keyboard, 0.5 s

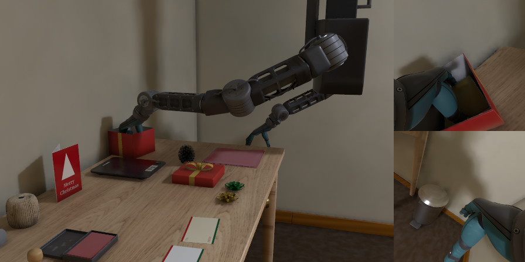R 325 598 2023, 0 100 0, -95 0 30, 96, tips 15 -12 123, 21 106 124, 4 106 125, -13 107 122. L -266 432 1513, 0 100 0, 89 0 -45, 63, tips 15 6 124, 15 -99 125, 7 -45 63, -11 -43 56. Base. Camera 1222, 0 24 97, 100 1 0

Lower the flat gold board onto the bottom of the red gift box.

L> f12 q1 x13 thumb -1 22 -2 index -1 -21 -2
